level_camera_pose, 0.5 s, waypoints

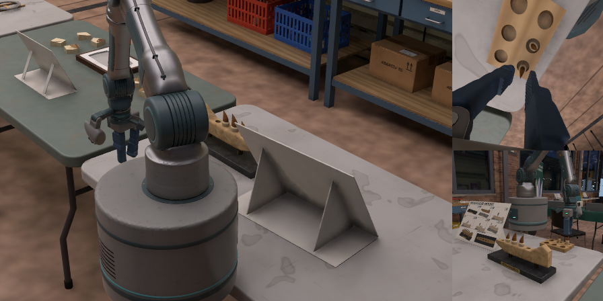R -311 1135 1995, 0 100 1, -65 0 -76, 25. Base. Camera 1229, 0 49 87, 100 0 0
R422784749500600501435500424025 B500500500

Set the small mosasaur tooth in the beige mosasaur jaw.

R423797750500600500435500424025
